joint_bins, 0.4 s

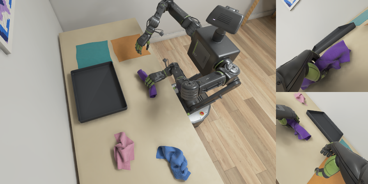R joints 121 74 -110 126 82 -62 36, 425 -251 890, -1 1 -100, 94 34 0, 54, tips 15 13 124, 21 82 125, 4 82 125, -13 82 122, -27 84 109. L joints 98 13 -116 121 24 -94 120, 476 -3 803, 47 0 -88, -88 0 -47, 14, tips 16 -33 123, 21 -63 125, 4 -62 125, -13 -59 122, -28 -60 110. Torso joints 259. Base. Camera 788 638 1835, -18 -49 -85, -94 33 0

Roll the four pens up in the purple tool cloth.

128 128 128 128 128 128 128 144 128 128 128 128 128 128 128 128 128 128 128 128 128 128 128 130 132 136 127 143 137 120 0 128 130 129 128 127 128 128 128 128 128 127 128 128 127 128 128 128 128 128
